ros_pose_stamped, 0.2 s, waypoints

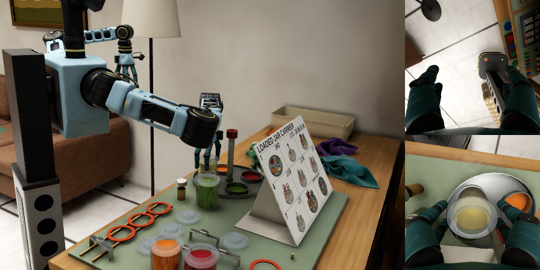R 440 -211 103, 0 0 -100, 85 52 0, 85, tips 19 -51 131, 19 50 131, -19 51 131, -19 -51 131. L 363 324 309, 0 0 -100, 0 -100 0, 112, tips 19 66 131, 19 -66 131, -19 -66 131, -19 66 131. Base. Camera -304 -1226 611, 55 78 -31, 82 -57 3
right_pose: {position: {x: 0.4403, y: -0.2112, z: 0.1025}, orientation: {x: -0.488, y: -0.873, z: -0.001, w: 0.002}}
right_gripper: {position: 0.0847}
right_thumb: {thumb_x: 0.0190, thumb_y: -0.0505, thumb_z: 0.1305}
right_index: {index_x: 0.0186, index_y: 0.0504, index_z: 0.1309}
right_middle: {middle_x: -0.0186, middle_y: 0.0505, middle_z: 0.1311}
right_ring: {ring_x: -0.0186, ring_y: -0.0505, ring_z: 0.1308}
left_pose: {position: {x: 0.3633, y: 0.3245, z: 0.3094}, orientation: {x: 1.000, y: 0.000, z: -0.001, w: 0.001}}
left_gripper: {position: 0.1117}
left_thumb: {thumb_x: 0.0186, thumb_y: 0.0661, thumb_z: 0.1310}
left_index: {index_x: 0.0186, index_y: -0.0661, index_z: 0.1310}
left_middle: {middle_x: -0.0186, middle_y: -0.0661, middle_z: 0.1310}
left_ring: {ring_x: -0.0186, ring_y: 0.0661, ring_z: 0.1310}
base: {forward: 0.0000, left: 0.0000, turn_left: 0.000}

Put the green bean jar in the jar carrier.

right_pose: {position: {x: 0.4403, y: -0.2112, z: 0.1175}, orientation: {x: -0.488, y: -0.873, z: -0.001, w: 0.002}}
right_gripper: {position: 0.0856}
right_thumb: {thumb_x: 0.0191, thumb_y: -0.0503, thumb_z: 0.1305}
right_index: {index_x: 0.0186, index_y: 0.0507, index_z: 0.1308}
left_pose: {position: {x: 0.3638, y: 0.3241, z: 0.3095}, orientation: {x: 1.000, y: 0.000, z: -0.001, w: 0.001}}
base: {forward: 0.0001, left: 0.0000, turn_left: 0.000}
